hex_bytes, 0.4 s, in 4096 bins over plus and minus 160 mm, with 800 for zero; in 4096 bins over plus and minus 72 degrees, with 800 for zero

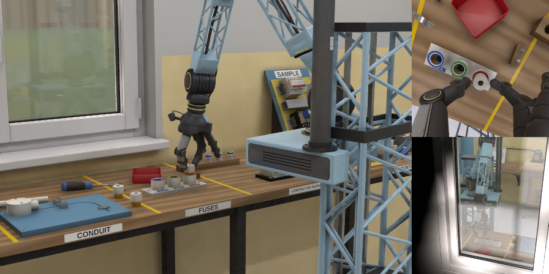R -56 462 2025, -13 99 9, 55 -1 83, 41, tips 0 -33 176, 30 125 157, 0 31 177, -30 124 157. Camera 547, 0 18 98, 100 0 0

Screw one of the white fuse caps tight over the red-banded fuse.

80B80A7FD8897EE490BA0800800800800800800800800800800800800
